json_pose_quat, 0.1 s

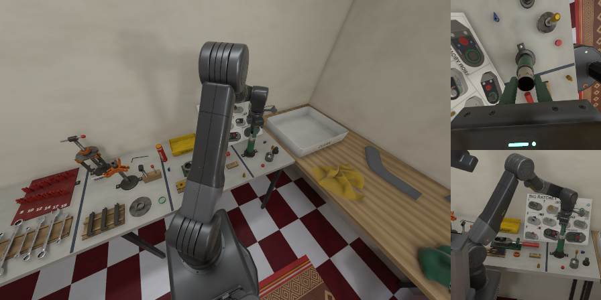R 471 -416 172, 0 0 -100, -99 17 0, 32. Camera -77 -32 719, 64 -25 -72, -36 -93 0
{"arm": {"position": [0.471, -0.416, 0.172], "rotation": [0.000, 0.643, -0.765, 0.000], "gripper": 0.032}}

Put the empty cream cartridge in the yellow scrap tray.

{"arm": {"position": [0.471, -0.415, 0.218], "rotation": [0.000, 0.650, -0.760, 0.000], "gripper": 0.030}}
